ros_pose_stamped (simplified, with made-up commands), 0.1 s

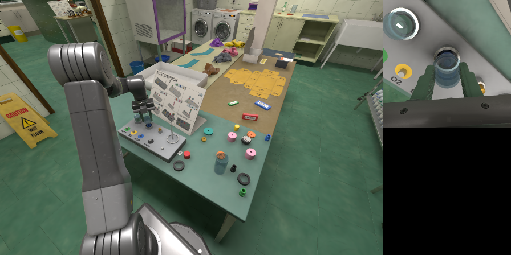R 487 -427 105, 0 0 -100, -61 -80 0, 35. Base. Head -52 45. Camera -118 -66 696, 43 -56 -71, -79 -62 0
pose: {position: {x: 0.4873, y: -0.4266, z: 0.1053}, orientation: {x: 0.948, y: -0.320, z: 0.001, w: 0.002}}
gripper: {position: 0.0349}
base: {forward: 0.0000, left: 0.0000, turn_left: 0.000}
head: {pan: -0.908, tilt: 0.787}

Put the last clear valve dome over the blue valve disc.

pose: {position: {x: 0.4870, y: -0.4263, z: 0.1014}, orientation: {x: 0.947, y: -0.320, z: 0.000, w: 0.002}}
gripper: {position: 0.0290}
